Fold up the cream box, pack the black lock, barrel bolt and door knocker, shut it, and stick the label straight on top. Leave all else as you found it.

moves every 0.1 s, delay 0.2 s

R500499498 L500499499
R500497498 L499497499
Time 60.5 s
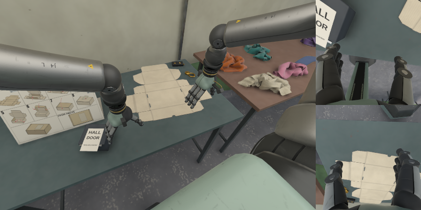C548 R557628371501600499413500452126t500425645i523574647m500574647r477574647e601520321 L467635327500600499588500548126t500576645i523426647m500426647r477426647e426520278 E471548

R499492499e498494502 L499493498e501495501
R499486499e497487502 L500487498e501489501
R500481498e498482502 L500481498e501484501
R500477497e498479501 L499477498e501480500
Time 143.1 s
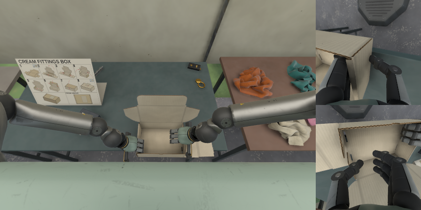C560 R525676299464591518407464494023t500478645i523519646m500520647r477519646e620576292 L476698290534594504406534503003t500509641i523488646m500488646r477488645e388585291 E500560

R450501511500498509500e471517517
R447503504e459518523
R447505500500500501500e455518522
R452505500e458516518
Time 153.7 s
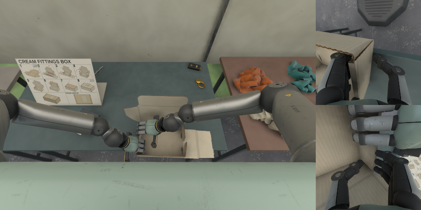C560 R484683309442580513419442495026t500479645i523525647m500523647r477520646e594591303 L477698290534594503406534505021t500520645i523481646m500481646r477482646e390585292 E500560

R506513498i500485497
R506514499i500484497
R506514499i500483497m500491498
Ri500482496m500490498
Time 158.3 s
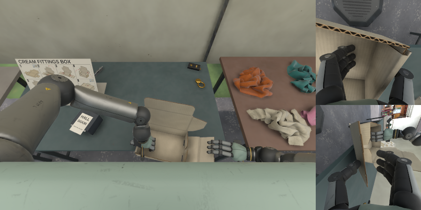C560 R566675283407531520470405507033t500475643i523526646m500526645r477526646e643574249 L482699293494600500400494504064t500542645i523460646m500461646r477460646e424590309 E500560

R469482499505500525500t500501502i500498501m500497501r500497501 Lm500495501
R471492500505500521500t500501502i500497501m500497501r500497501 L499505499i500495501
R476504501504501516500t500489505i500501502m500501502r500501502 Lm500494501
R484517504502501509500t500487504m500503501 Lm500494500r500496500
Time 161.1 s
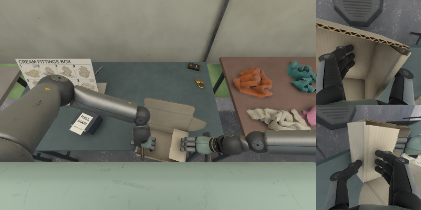C560 R538681288443581514418442503030t500475645i523525647m500523646r477523647e638575267 L483699293495600500400495504066t500542645i523457647m500459647r477457647e424590309 E500560

R491508500497500473500
R493505502499500480500 Lr500499500
R495503503501501491500 Li500500501r500500501
hold
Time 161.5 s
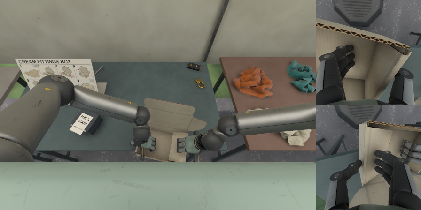C560 R536684287482598510402482502031t500475645i523523647m500523646r477523647e616581294 L483699293495600500400495504066t500542645i523457647m500459647r477457647e424590308 E500560

Ri500497499 Li500501500r500501500
Lm500499500r500501500
R498509498498508496500i500496499 Li500501500r500501500
R498518495497516491500
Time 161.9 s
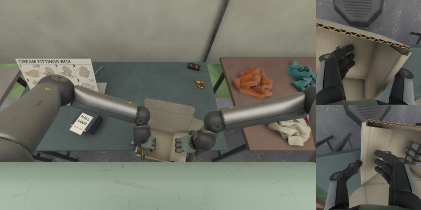C560 R537684288487598511401486503031t500475645i523525647m500523646r477523647e614581295 L483699293495600500400495504067t500542645i523458647m500458647r477458647e424590309 E500560

R497525495495515485500i500496500e445523525
R495527496493509480500i500496500e429524527 Li500501501m500499501
R494523497493505477500e418518525
R495517497493502476500t500501500i500499500r500499500e414508521
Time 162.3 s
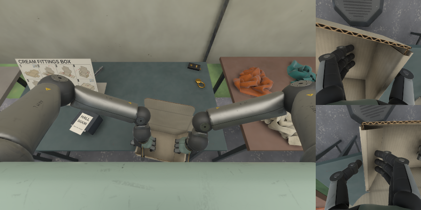C560 R537691287504600507402503519030t500475645i523522646m500523646r477523647e594589304 L483699293495600500400495504067t500542645i523458646m500458646r477458646e424590309 E500560

R498509498495501482500t500505500i500501501r500496500e439499514 Lm500500501
R503505497499501493500i500501501r500499500e476496506
R506504496501502501500t500507498i500498500m500497500r500497499e501496502 Li500503501r500502501
R507504496500502503500t500515494i500492498m500492498r500492497 Lm500502500r500502500
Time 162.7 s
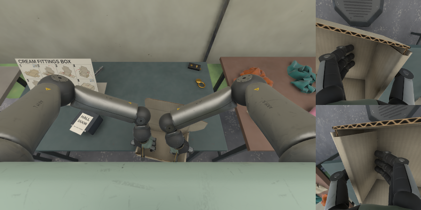C560 R537696286531595499407531520030t500475645i523523646m500523646r477522647e572590310 L484699293496600500400496504068t500542645i523457647m500457647r477458647e425590308 E500560

R507504496501501507500i500491498m500491498r500490497 Li500504500
R507503497502500511500t500511496m500491498 Lm500502500
R507503497503499514500i500491498m500490497r500490497
R506502497503499516500t500509497i500490498r500489497
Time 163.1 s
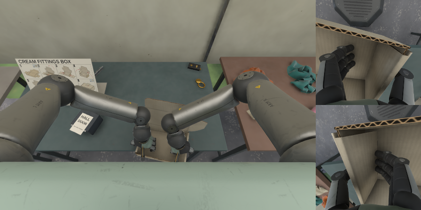C560 R538697286523597501405522522025t500481643i523523646m500523646r477523646e580587310 L484699293496600500400496504067t500542645i523458647m500458647r477459647e425590308 E500560

R505501497503500516500t500508497i500489497m500489497r500489497
R504501497503500516500t500509498i500488497m500488497r500487497e556496473 Li500503501
R503500497503500517500t500508498i500488497m500488497e560498464 Li500503501
R503499498504500517500t500508498i500488497m500489497r500488496e556499459 Lm500502501
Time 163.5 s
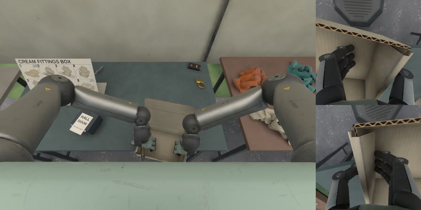C560 R539697286504600504402503521018t500486642i523521646m500521646r477521646e595585305 L484699293495600500400495504066t500542645i523458646m500458646r477460646e424590308 E500560

R502498500503500512500t500508498i500488497m500489497r500488496 Lr500499501
R500498501502500506500t500509498i500489497m500489497r500488496
R498498501t500509498i500490497m500490497r500489497 Lr500499500
Rt500510496i500489496m500490496r500489496 Lm500501500r500498500
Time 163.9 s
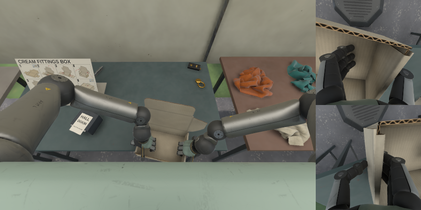C560 R539697285482598509404481520005t500491641i523513645m500513645r477513645e616584292 L483698293495600500400495504066t500542645i523459647m500459647r477460647e424590309 E500560

Rt500512495i500489496m500489496r500488496
Li500503500
Rt500512495 Lr500498500
R498500499499501495500t500508497i500491496m500492497r500491496
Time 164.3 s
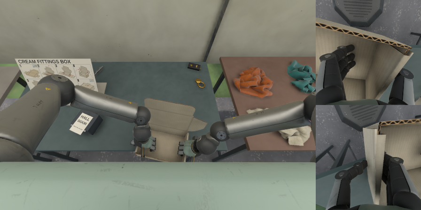C560 R540697285482598509404480520004t500491642i523512645m500512645r477512646e617584291 L483699293495600500400495504066t500542645i523459647m500459647r477460647e424590308 E500560

R497501499497501489500t500506499i500493497m500493498r500492497
R496502499497501486500t500504500m500494498r500493497 Lr500497500
R496504499497501486500t500503500i500495498m500495498r500494498
R497506499497501487500m500496498r500495498
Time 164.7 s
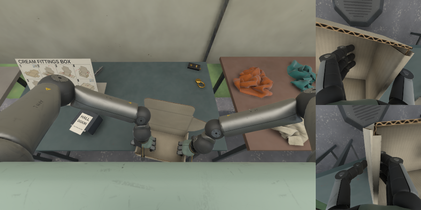C560 R539697286489599507403487520004t500490642i523512645m500512645r477512646e611585295 L483699293495600500400495504066t500542645i523459646m500459646r477460647e424590309 E500560

R497508499497501488500i500496499m500497499
R498508499498501491500t500504499i500497499r500497499
Ri500498500m500499500r500498500
Ri500499500r500499500 Lr500497501
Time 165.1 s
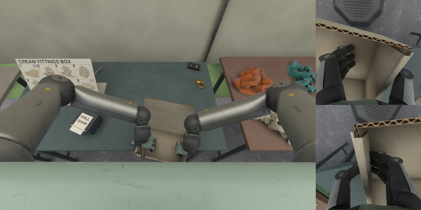C560 R539698286508600504403507522005t500488644i523510644m500510645r477510645e595590303 L484699293495600500400495504066t500542645i523459646m500458646r477459646e424590309 E500560

hold
Lt500499500r500499501
R501503498500500503500t500512495i500495498m500496498r500495498 L496498499501503499500i500501500m500501500r500500501e497494502
R502501498501499508500t500517492i500492497m500493497r500492497 L495489498501507494500t500495500i500503500m500503500r500502500
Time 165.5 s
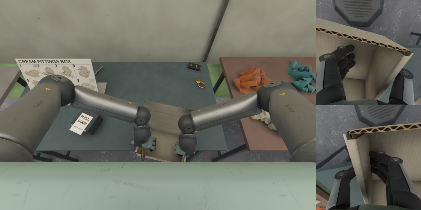C560 R539698286511599503403510522005t500487644i523510644m500510645r477511645e592591304 L483699293495600500400495504066t500542645i523458646m500458646r477459647e424590309 E500560

R503500498502499511500 L498480498501510491500t500488499i500505500m500506500r500507499
R503499498502499511500t500517492i500491496m500492497r500491497 L498477497500511489500t500481496i500509499m500510499r500511498
R502498498502500508500 L498475498500508491500t500499500i500501500m500501500r500501500
Rt500516493i500490496m500491497r500490496 L498473500501505494500t500502500i500502500m500501500r500501500
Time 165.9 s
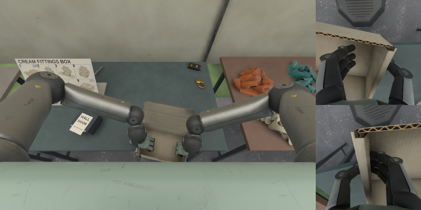C560 R539698285502600505402501521004t500489643i523510645m500511644r477511645e601589300 L483694292503600501401503513059t500538645i523461646m500461646r477461647e417585308 E500560

Rr500489496 L498471502500503496500t500503502i500504501m500503501r500503501
L498469504t500497500i500501500m500502500r500502500
R505500502500498500500 L498472504500500500500t500500501m500501500r500500501e497479506
R512500504500497500500 L498477502t500498500i500502500m500502500r500502500
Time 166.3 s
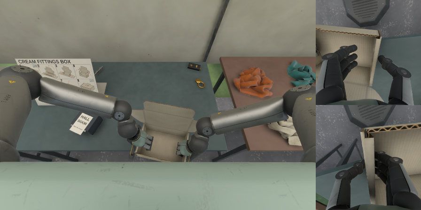C560 R540698285495600506402494521004t500489643i523511645m500511645r477511646e607588297 L482683292514599500403514522050t500534644i523466646m500465646r477466646e406578307 E500560

R520499507501496501500 L500486501t500498500i500505500m500505500r500505500
R526499509500494501500 L500494499
R528500510500493500500 Lt500495499i500502499m500502499r500502499
R528500511500494500500e522490484 Lt500499500i500501500m500501500r500501500
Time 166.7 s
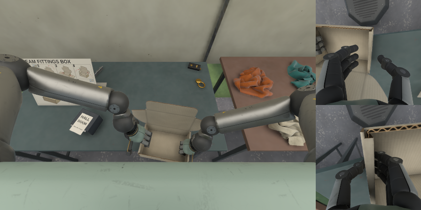C560 R544698287495600506402494517004t500489643i523511645m500511645r477511646e612585294 L481673294514599500403514522045t500532645i523468647m500469647r477468647e405571308 E500560

R527500510500494500500e521492482 Lt500498500i500501500m500501500r500502500
R528499510500493500500 Lt500493499i500504500m500504500r500505500
R524499509501494500500 L500500499t500501500i500501500m500501500r500501500
R519500507501496500500
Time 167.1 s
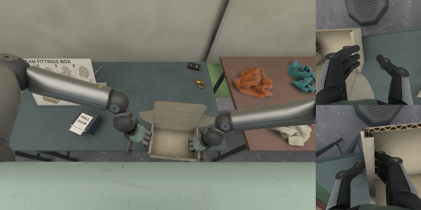C560 R558698292494600505400493506004t500489643i523511645m500511645r477511646e624578286 L481673294514599500403514522039t500529645i523471646m500472646r477472646e405570308 E500560

R512499504
R504499502500499500500
hold
hold
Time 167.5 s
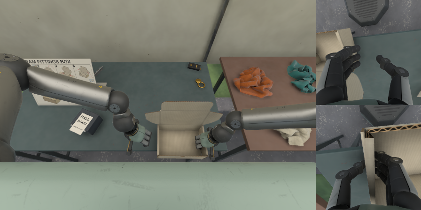C560 R565698295493600506400493501004t500489643i523511645m500511645r477511646e627576283 L481673294514599500403514522038t500529644i523472646m500473646r477473646e405571308 E500560

hold
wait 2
R499499498
R498499498
hold
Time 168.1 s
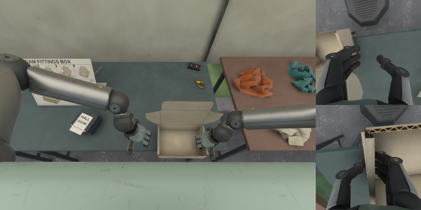C560 R565698295493600505400493500004t500489643i523511645m500511645r477511646e627576283 L481673294514599500403514522039t500530644i523472646m500473646r477472646e405571308 E500560

hold
hold
B503500500
B510502500
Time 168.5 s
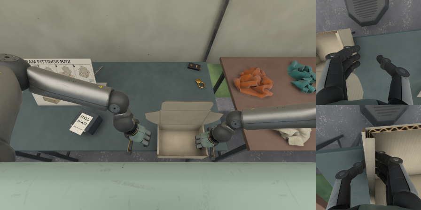C560 R565698295493600505400493500004t500489644i523511645m500511645r477511646e627576284 L481673294514599500403514522039t500530644i523472646m500473646r477472646e405571308 E500560

B519504500
B528505500
B537506500
B543507500
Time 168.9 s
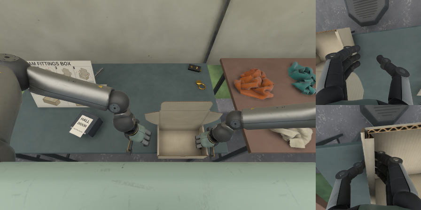C560 R565698296493600506400493500004t500489644i523511645m500511645r477511646e626576286 L481673295514599500403513522039t500530644i523472646m500473646r477472646e404571310 E500560

B548508500
B551509500
B553510500
B554510500
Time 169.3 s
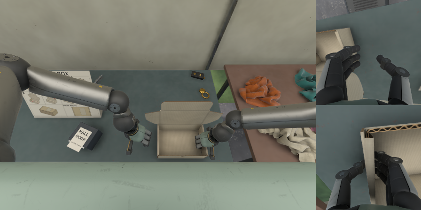C560 R565698296493600505400493500004t500489644i523511645m500511645r477511646e627576281 L481673294514599500403514522039t500530644i523472646m500473646r477472646e405571306 E500560

B554509500
B551508500
B547508500
B540507500
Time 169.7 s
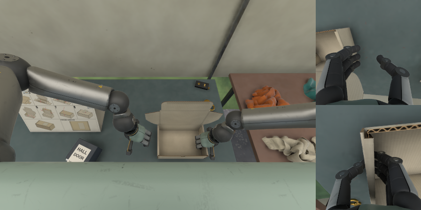C560 R565698295493600505400493500004t500489644i523511645m500511645r477511646e627576283 L481673294514599500403514522039t500530644i523472646m500473646r477472646e405571308 E500560

B534506500
B526505500
Rt500515493i500489495r500488495 B517503500
B508501500
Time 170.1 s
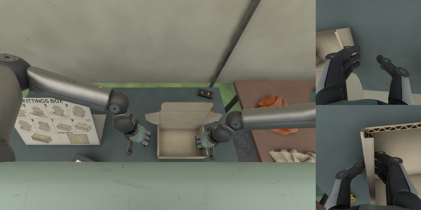C561 R565698294493600505400493500004t500489644i523511645m500511645r477511646e627576282 L481673293514599500403514522039t500530644i523472646m500473646r477472646e405571307 E500560

hold
hold
hold
hold
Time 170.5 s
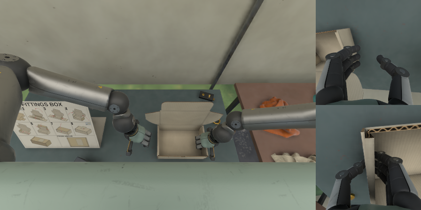C560 R565698295493600505400493500004t500489644i523511645m500511645r477510646e627576283 L481673293514599500403514522039t500530644i523472646m500473646r477472646e405571308 E500560

hold
R499499500500500499500t500510496i500493497m500494498r500493497 L499500500
Rt500502499i500498499m500499499r500498499
R500498497500501499500t500499500i500501500m500501500r500501500
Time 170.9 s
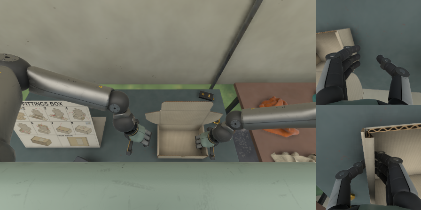C560 R565698295494600505400494500004t500489644i523511645m500511645r477511646e627576284 L481673294514599500403514522039t500530644i523472646m500473646r477472646e405571308 E500560

R500498497500501498500
R499498498i500501500m500501500r500501500
R499496499500500498500t500499500i500501500m500501500
R498485498501501497500t500496500i500504500m500504500r500503500
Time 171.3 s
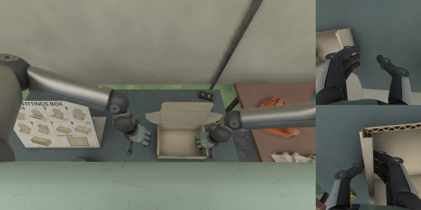C560 R565698295496600505400496501007t500487644i523512645m500512646r477512646e626577285 L481673294514599500403514522039t500530644i523472646m500473646r477472646e405571309 E500560

R497472497501501496500t500490500i500508500m500508500r500508500
R498465496500500497500t500486500i500512501m500511501r500511500
R501463496m500510501r500510500
R509466495t500493501r500507500e512477494
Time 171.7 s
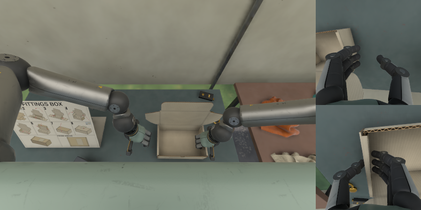C560 R564690294500600506400500502018t500482644i523518645m500518646r477517646e626575285 L481673294514599500403514522039t500530644i523472646m500473646r477472646e405571308 E500560

R519471495498500500500e517477485
R529476495
R534482494498500500500
R523490495
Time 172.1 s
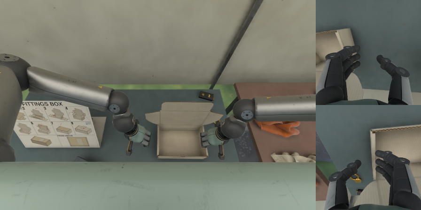C560 R570676292500600505400500501035t500473645i523525646m500525647r477526646e632565282 L481673294514599500403514522039t500530644i523472646m500473646r477472646e405571308 E500560

hold
hold
hold
hold
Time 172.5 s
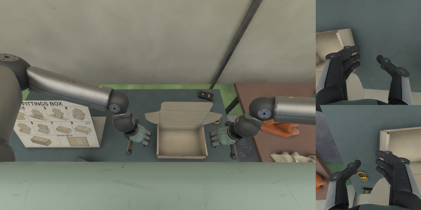C560 R577672291500600503400500502035t500472645i523525646m500526647r477526646e638561272 L481672294514599500403514522039t500530644i523472646m500473646r477472646e404571309 E500560

Ri500501500
Rt500493502i500512503m500507502r500512503
Rt500477505i500536503m500523504r500536503
Rt500461502i500554496m500536502r500554495
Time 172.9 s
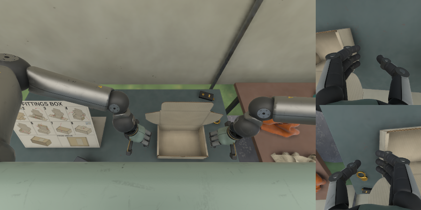C560 R578672291500600503400500502036t500472645i523526646m500526647r477526646e638561271 L481673294514599500403514522039t500530644i523472646m500473646r477472646e405571308 E500560

Rt500462499i500556485m500536499r500560482
Rt500471496i500542481m500528496r500543480
Rt500484496
Rt500491497i500513491r500509493
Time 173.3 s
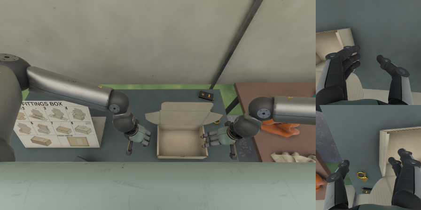C560 R578672291500600503400500502116t500433648i523590639m500567649r477593637e638561271 L481673294514599500403514522039t500530644i523472646m500473646r477472646e405571308 E500560

Rr500504496
R502499499500498500500t500499499m500499500 L498498501t500499500i500501500m500501500r500501500
R515500496500489500500t500504499m500495499 L489490508500501500500t500496500i500504500m500504500r500505500
R531502492500480500500t500508500m500492500 L479481516500502501500
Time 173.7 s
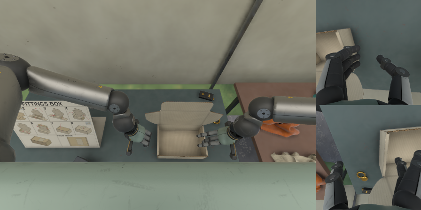C560 R578672291500600503400500501126t500425646i523602630m500574647r477601630e638561272 L481672294514599500403514522039t500530644i523472646m500473646r477472646e405571308 E500560

R543503488500472500500t500510499m500490499r500501500 L470473522500503501500t500496500i500504500m500504500r500504500
R550503488500466500500t500510500m500490500 L465468527500503501500t500500501i500499500m500499500r500500501
R548503496500467500500t500508500m500490500 L461467531500503501500t500495499i500502500m500502500r500503500
R539504507500471500500t500507500m500490500 L459468534499503502500t500499500r500501500e472470481
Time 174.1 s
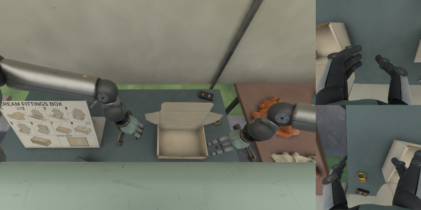C560 R592673288499600502405499468111t500435645i523603629m500563647r477603628e644558257 L471664302513599500404513525032t500526644i523476646m500477646r477477646e396563305 E500560

R521504521499473499500t500506499m500489500 L457472536499503502500t500497499i500501500m500501500r500502499e477471483
R504504533499474499500t500506499m500488500 L456477538500504502500t500493498i500504499m500504499r500504498e480480482
R490504544500471499500t500507499m500488495 L454483538500504502500t500499500i500501500m500501500r500499500e483488483
R483503549500466499500t500508500m500488491e482502557 L453488538500503502500t500498500i500501500m500501500r500501500e488490488
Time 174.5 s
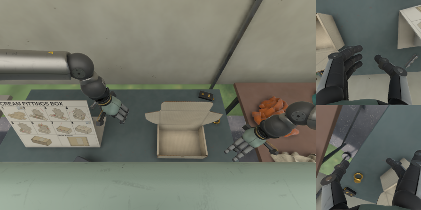C560 R606676294497600501428498431090t500443645i523602629m500551647r477603629e646556249 L454651318511599499405511530029t500524644i523477646m500478646r477479646e383551298 E500560

R480503549499464499500t500508500m500489487 L452493538500503502500t500503502i500499501m500499501r500498501e492491492
R480502550499464499500t500509497m500496493 L452497539500504502500
R478504553500461499500t500509494m500497493 L452499538500504502500t500502501
R476504560500457499500t500509491m500497496 L453499539501504501500
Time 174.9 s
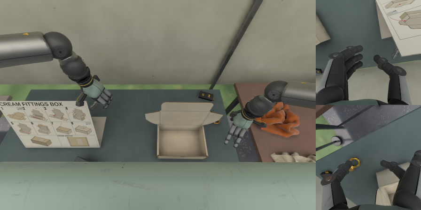C560 R600678315498600498471497404066t500451645i523602629m500535636r477603629e639557270 L433647335509600498407509535027t500523645i523478646m500478646r477479646e378546290 E500560

R479503553500462499500t500509489 L456503537501503501500
R483502541500471499500t500505493 L459508533500503502500
R491501522500483500500t500503495m500500499 L464516528500503502500
R497499506501494500500t500502496 L469525525501503502500
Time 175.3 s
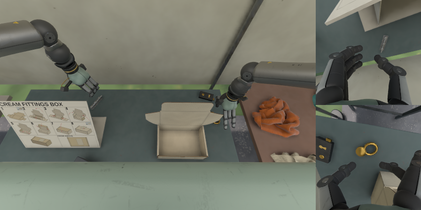C560 R591680338501600496528496404051t500463635i523602629m500532631r477603629e624559292 L413648352507600498409507540028t500524645i523478647m500478647r477478646e379546291 E500560

Rt500502497 L477539518501503502500e523519520
Rt500500502m500497499r500499501 L485551512501503502500
Rt500498503m500500501r500499500 L491550508501503502500
Rt500501499m500501500r500499500 L494542505501503501500
